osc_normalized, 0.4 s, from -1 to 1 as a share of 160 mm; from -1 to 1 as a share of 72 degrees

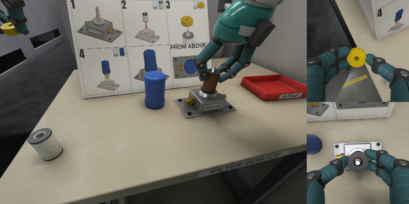R 485 -139 93, 35 7 -93, 22 -97 1, 24, tips 0 -22 145, 12 19 146, -12 20 146. L 487 271 195, 34 2 -94, -26 -96 -12, 24, tips 0 21 145, 12 -20 146, -12 -21 146. Base. Head 0 35. Camera 196 0 220, 82 0 -58, 0 -100 0

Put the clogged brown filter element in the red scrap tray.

[0.001, 0.002, 0.072, 0.000, 0.000, 0.000, 0.85, 0.000, 0.000, 0.000, 0.000, 0.000, 0.000, 0.000, 0.000, 0.000, 0.000, 0.000, 0.000, 0.000, 0.000, 0.000, 0.84, 0.000, 0.000, 0.000, 0.000, 0.000, 0.000, 0.000, 0.000, 0.000, 0.000, 0.000, 0.000, 0.000, 0.000]
